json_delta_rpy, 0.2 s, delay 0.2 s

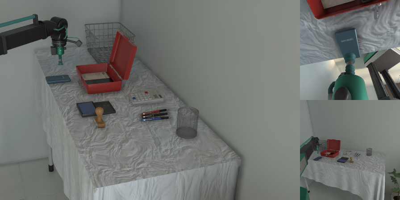R 226 864 85, 0 0 -100, 71 -71 0, 40. Camera 1355 -732 815, -35 84 -43, 92 40 4

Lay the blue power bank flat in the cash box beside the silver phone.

{"arm": {"position": {"x": -2.1, "y": -0.9, "z": -9.5}}}
